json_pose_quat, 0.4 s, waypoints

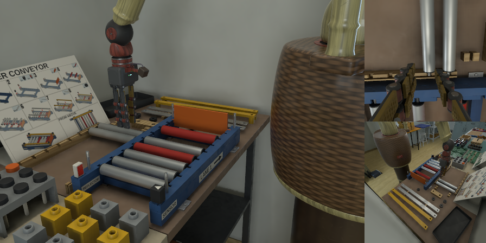R 596 296 103, -1 -1 -100, 39 -92 0, 35. Base. Camera -318 766 487, 74 -56 -36, -61 -79 -2
{"arm": {"position": [0.596, 0.296, 0.103], "rotation": [0.002, 0.980, 0.201, -0.005], "gripper": 0.035}, "base": [0.000, 0.000, 0.000]}

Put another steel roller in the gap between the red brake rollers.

{"arm": {"position": [0.668, 0.318, 0.086], "rotation": [-0.002, 0.980, 0.201, 0.004]}}
